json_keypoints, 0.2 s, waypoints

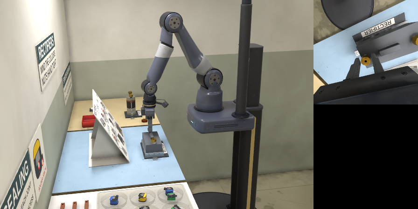R 393 52 94, 0 0 -100, 11 99 0, 33. Base. Camera 605 1718 771, -14 -94 -31, -99 16 -2
{"arm": {"points": [392.9, 51.9, 213.8, 390.3, 25.2, 93.9, 396.1, 78.0, 93.8]}, "base": [0.0, 0.0, 0.000]}

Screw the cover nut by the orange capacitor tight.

{"arm": {"points": [392.9, 51.8, 213.4, 392.1, 41.3, 93.5, 394.3, 61.4, 93.4]}, "base": [0.0, 0.1, 0.000]}
